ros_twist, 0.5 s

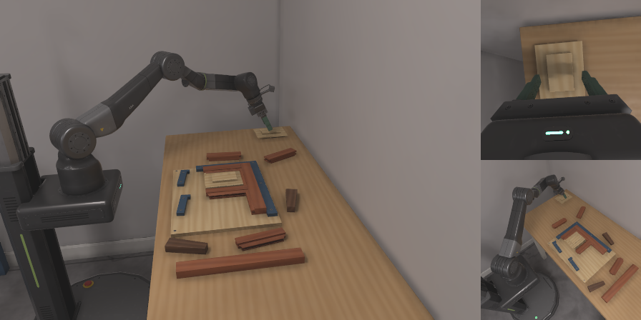R 800 364 51, 42 0 -91, 1 -100 0, 83. Base. Camera 465 -1267 655, 11 90 -43, 99 -14 -3

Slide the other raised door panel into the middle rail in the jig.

twist: {linear: {x: 0.017, y: 0.000, z: -0.039}, angular: {x: 0.00, y: -0.02, z: -0.02}}
gripper: {position: 0.083}
cmd_vel: {linear: {x: 0.000, y: 0.000}, angular: {z: 0.000}}
